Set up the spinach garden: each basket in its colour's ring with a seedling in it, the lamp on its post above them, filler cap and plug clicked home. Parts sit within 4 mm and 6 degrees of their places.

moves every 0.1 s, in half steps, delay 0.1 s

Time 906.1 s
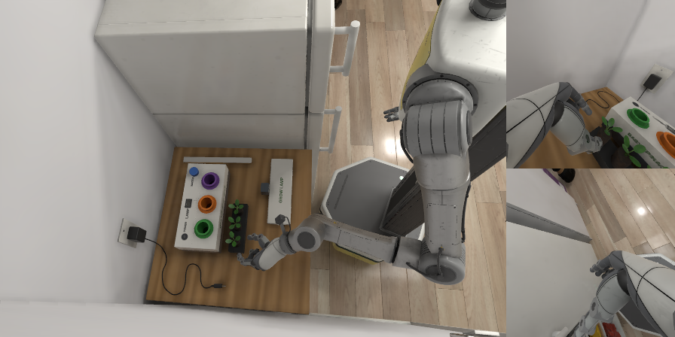C566 R600812435405529486516581556104t509490633i525612635m507613635r489613631e695712448 L461768296432563539547497588031t513482634i516417635m507453580r489456572e592734283

L462536525500500503500t500498500i500501500e468524533
L467530521500500503500t500496500i500502500e470520527
L475520515t501492499i501506500m500500497r500500497e477516522
L488510508t500499500i500500501m499500500r501500500
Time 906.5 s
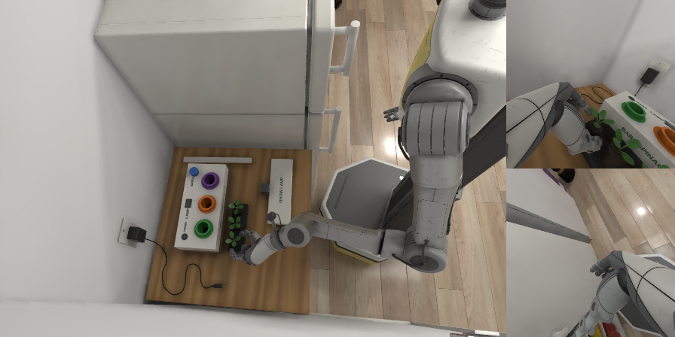C566 R600812435405529486516581556104t509490633i525612635m507613635r489613631e695712448 L453775300431560539547497588028t514480634i516418635m507453580r489456572e586739290

Li500499500m500500501r500500501
hold
Lt500499500i500503500
Lt501495500i500507500
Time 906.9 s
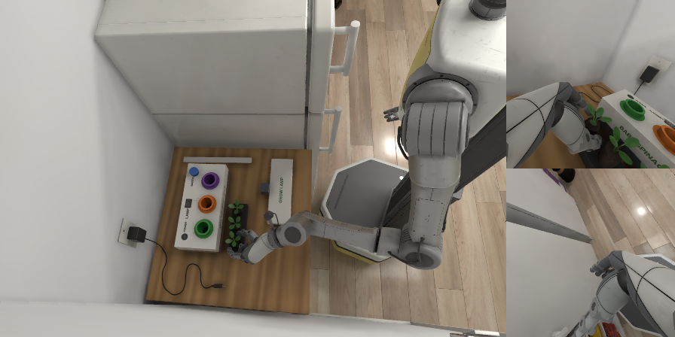C566 R600812435405529486516581556104t509490633i525612635m507613635r489613631e695712448 L451777301430560539547498588026t514478634i516419635m507453580r489456572e584740291

Lt502492500i500510500
Lt501496500i500505500
Lt501496500i500505500
Lt500499500i500502500
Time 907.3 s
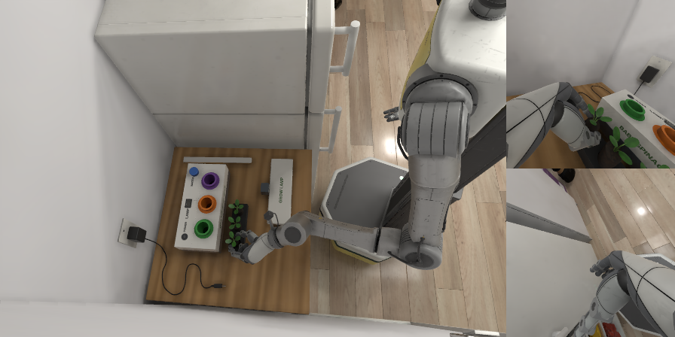C566 R600812435405529486516581556104t509490633i525612635m507613635r489613631e695712448 L451777301430560539547498588017t515472634i517427636m507453580r489456572e584740291

Lt500495499i500506499m500500498r500500498
Lt501493498i501507498m500500496r500500497
Lt501492498i501509498r500500497
Lt501492498m500500497r500500497
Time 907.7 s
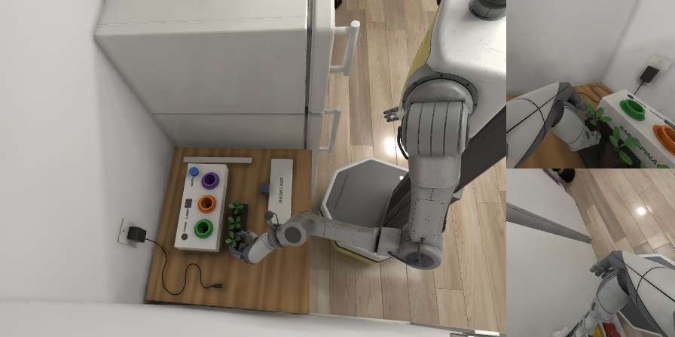C566 R600812435405529486516581556104t509490633i525612635m507613635r489613631e695712448 L451777301430560539547498588014t515471634i517429635m507453577r489456569e584740291

Lt501492499m500500497r500500497
Lt501493499m500500497r500500497
Lt501493498m500500497r500499497
L499496501t501492498i501507498m500500497r500499497
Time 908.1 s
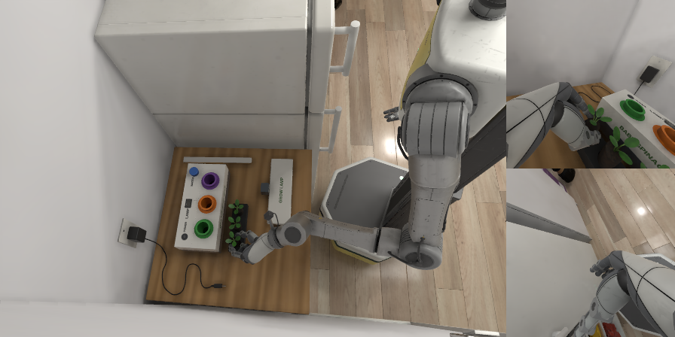C566 R600812435405529486516581556104t509490633i525612635m507613635r489613631e695712448 L451777301430560539547498588014t515471634i517430635m507453574r489456566e584740291

L499480501
L499458501t500493499m500499497r500499498
L497436500
L493420502e484478455
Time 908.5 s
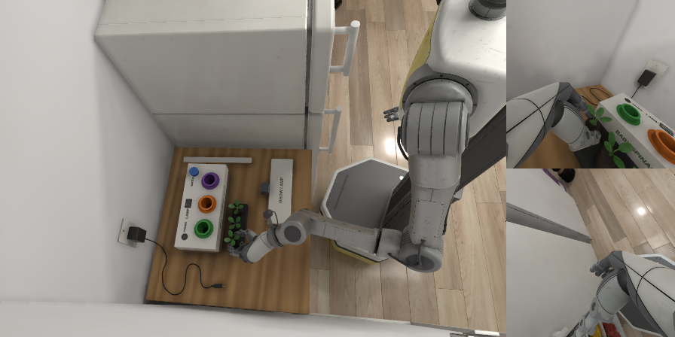C566 R600812435405529486516581556104t509490633i525612635m507613635r489613631e695712448 L451771301430560539547497588014t515471634i517430635m507452570r489455562e584739289

L483406506500498500500e470478456
L472402513500496500500e452486467
L457404518500494500500t500492498e430494482
L443412524500492500500e412502496
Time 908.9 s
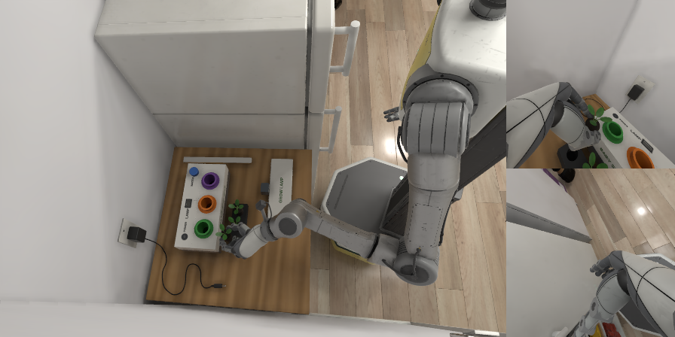C566 R600812435405529486516581556104t509490633i525612635m507613635r489613631e695712448 L447752303429560538546497589015t515471634i517430635m507452569r489455562e578736282

L429428530500490500500e396506514
L421452534500490500500e393510532
L429494530499490499500e419514542
L447532522499492499500e451516542
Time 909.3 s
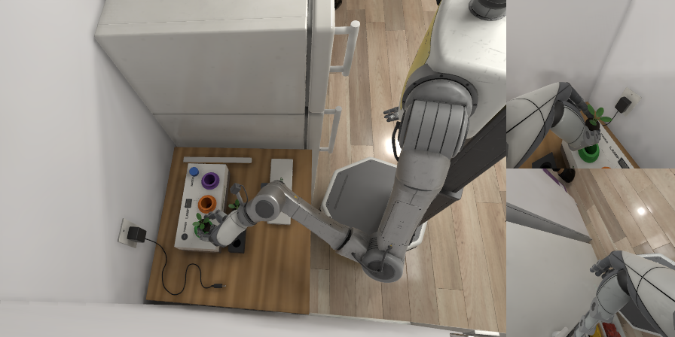C566 R600812435405529486516581556104t509490633i525612635m507613635r489613631e695712448 L432739308427560533539497592014t515471634i517429635m507452569r489455562e558737283

L472544513e483514531
L490534505e501508517
L501520501e506504508
L503510500t500493499e504502504
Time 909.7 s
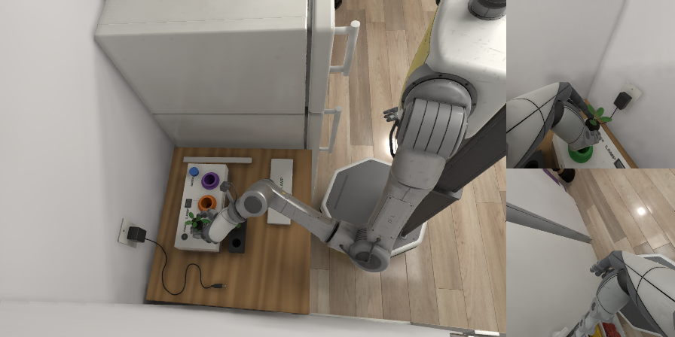C566 R600812435405529486516581556104t509490633i525612635m507613635r489613631e695712448 L426747310427561531537498593014t515471634i517429635m507452569r489455562e552739290

Le501502501
Lt500493498
Lt500492498
hold
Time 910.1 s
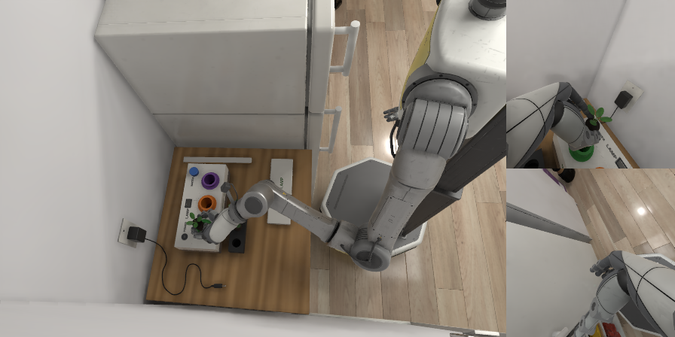C566 R600812435405529486516581556104t509490633i525612635m507613635r489613631e695712448 L426748310427561531537498593014t515471634i517430635m507452569r489455562e553739290

Lt500493499
Lt500493499
L503498500t500492498
L503496500t500492498
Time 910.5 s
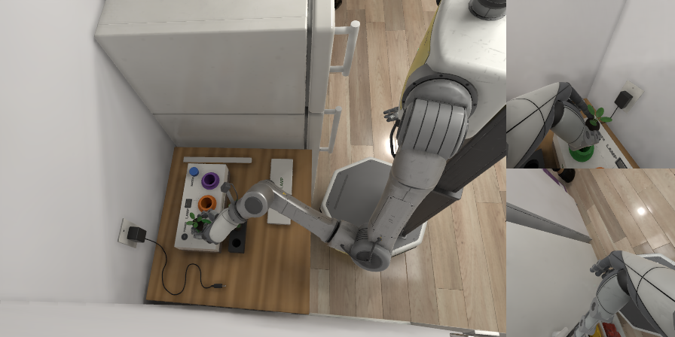C566 R600812435405529486516581556104t509490633i525612635m507613635r489613631e695712448 L426748310427561531537498593015t515471634i517430635m507452569r489455562e553739290

Lt500492498
Lt500493499
Lt500493499
Lt500493498
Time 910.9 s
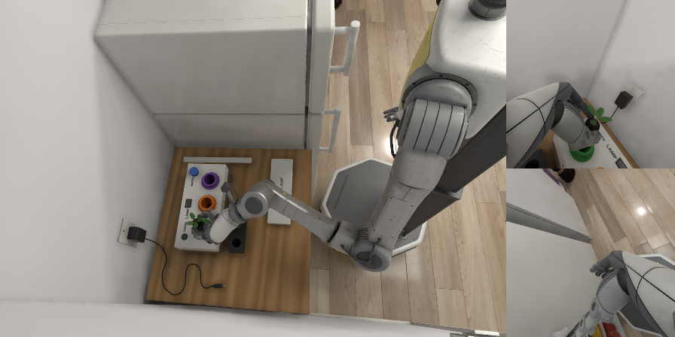C566 R600812435405529486516581556104t509490633i525612635m507613635r489613631e695712448 L427748310427561531537498593014t515471634i517430635m507452569r489455562e553739290

L501506501t500492498
L500522503t500492498
L499538504t500493498e506506508
L499548504t500493499e508506510
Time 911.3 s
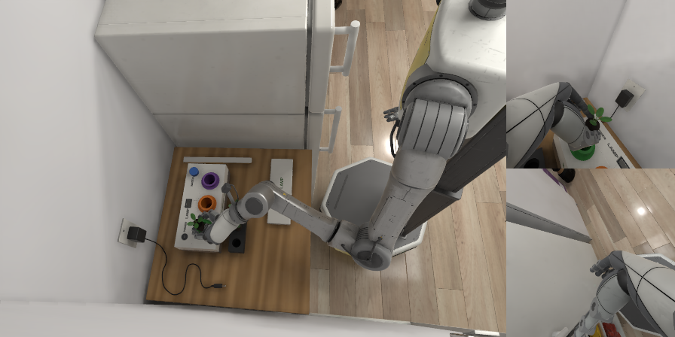C566 R600812435405529486516581556104t509490633i525612635m507613635r489613631e695712448 L427751310427561531537498593014t515471634i517430635m507452569r489455562e553740291

L501548501t500493499e509506511
L503540500t500492499
L503530500t500492498
L501520501t500492498
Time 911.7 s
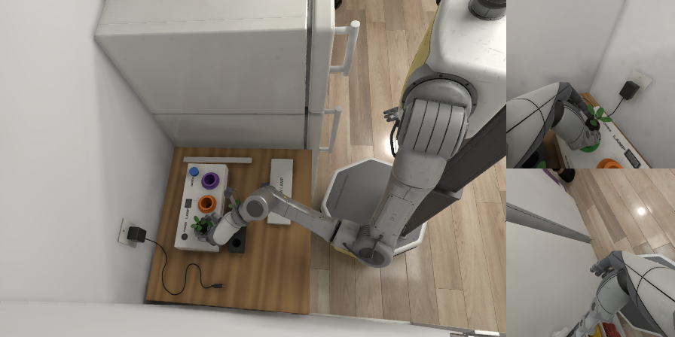C566 R600812435405529486516581556104t509490633i525612635m507613635r489613631e695712448 L426760310427561531537498593014t515471634i517430635m507452569r489455562e555741293

L500512500t500496499i500503499
Lt500501500i500501500
Li500499500
Lt500501500
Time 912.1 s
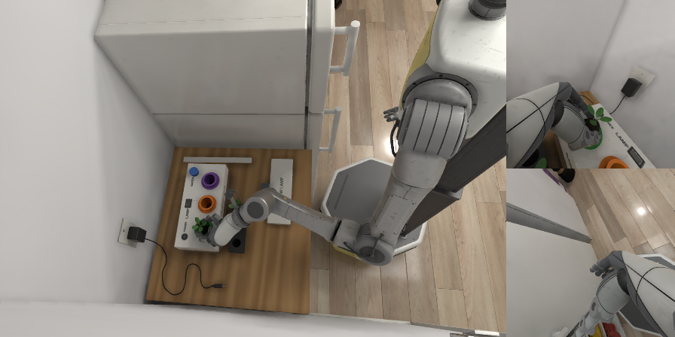C566 R600812435405529486516581556104t509490633i525612635m507613635r489613631e695712448 L426763310427561531537498593016t515472634i516429635m507452569r489455562e556742294

Li500499500
Lt500501500i500499500
Lt499505500i500495500m500500501
Lt499507500i500493500m500501505r500501504
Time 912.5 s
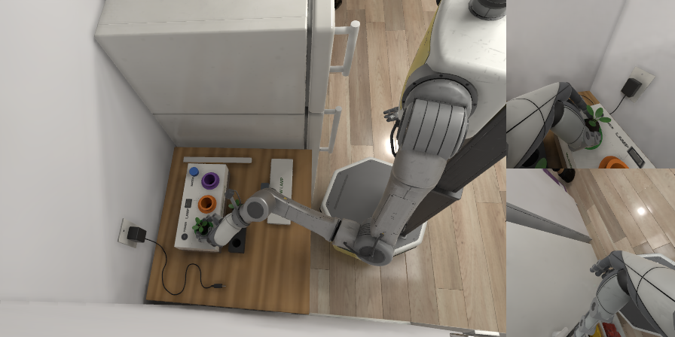C566 R600812435405529486516581556104t509490633i525612635m507613635r489613631e695712448 L426763310427561531537498593018t515473634i516427635m507452569r489455562e556742294

L501500501i500494500m500501508r500501506
Lm500501507r500502507
Li500499500m499500505r500501505
hold
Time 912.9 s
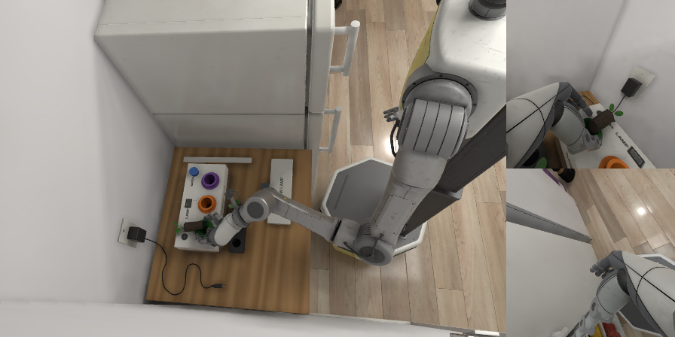C566 R600812435405529486516581556104t509490633i525612635m507613635r489613631e695712448 L426763310427561531537498593027t514480634i516420635m507453578r489457569e556742294

Lm500500502
Lt500499500r500500501
Lm500500501
hold
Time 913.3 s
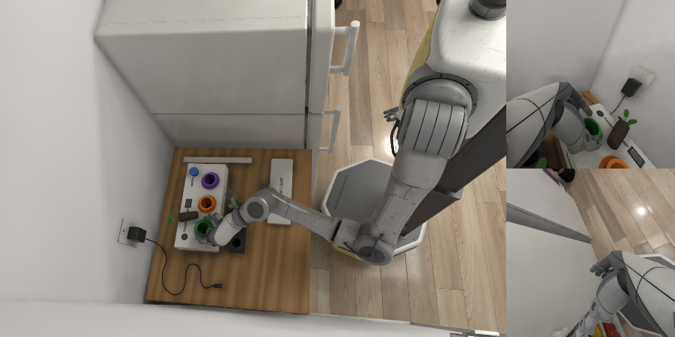C566 R600812435405529486516581556104t509490633i525612635m507613635r489613631e695712448 L426763310427561531537498593027t514479634i516420635m507453580r489457571e556742294

hold
hold
hold
hold
